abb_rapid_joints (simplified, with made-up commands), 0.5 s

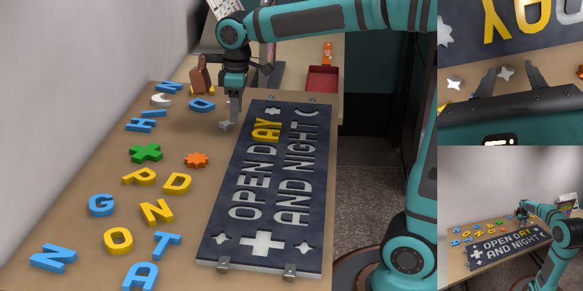R joints 20 -9 115 0 75 -17, 522 -171 55, -1 1 -100, 6 100 1, 56. Base. Camera 419 1253 718, 9 -88 -47, -99 -10 0
MoveAbsJ [20.5,-9.1,114.7,0.2,74.8,-17.2], v10, fine, tool0;
g_MoveTo 55.8;
Set_base [0.0,0.0,0.0];

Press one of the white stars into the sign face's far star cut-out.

MoveAbsJ [21.6,-5.8,113.1,0.3,72.7,-19.0], v80, fine, tool0;
